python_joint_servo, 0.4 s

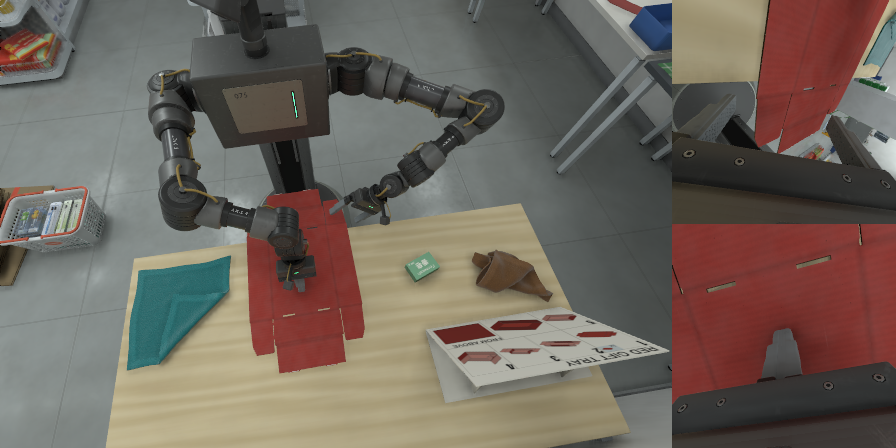R joints 91 -4 -110 79 -68 -14 -6, 580 12 17, 32 0 -95, 0 -100 0, 0. L joints 85 63 -111 130 -32 4 -31, 368 189 53, 0 -71 -71, 0 -71 71, 110. Torso joints 681. Base. Camera 874 98 995, -45 5 -89, 15 99 -2
right.servo_j([1.595, -0.067, -1.916, 1.385, -1.194, -0.238, -0.108])
right.gripper.move(0.000)
left.servo_j([1.480, 1.102, -1.941, 2.273, -0.550, 0.069, -0.537])
left.gripper.move(0.110)
torso.move(0.681)
base.move(0.000, 0.000, 0.000)

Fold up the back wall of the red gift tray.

right.servo_j([1.585, -0.067, -1.919, 1.399, -1.196, -0.240, -0.097])
left.servo_j([1.481, 1.101, -1.941, 2.271, -0.551, 0.071, -0.536])
